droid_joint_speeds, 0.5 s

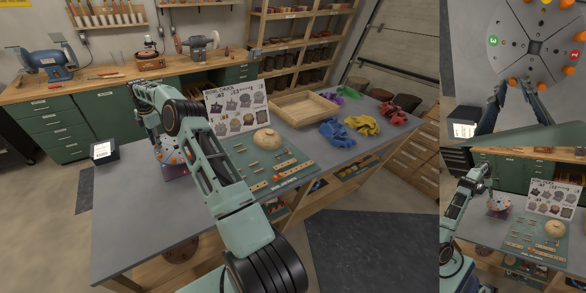R joints -1 66 24 39 -22 77 82, 711 105 139, 0 1 -100, -91 -41 0, 34. Torso joints 455. Base. Camera -5 99 716, 66 -31 -68, -43 -90 0

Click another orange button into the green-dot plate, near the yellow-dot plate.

[0.05, -0.12, 0.01, 0.11, 0.01, 0.01, -0.07, 0.75, 0.000, 0.000, 0.000, 0.000]
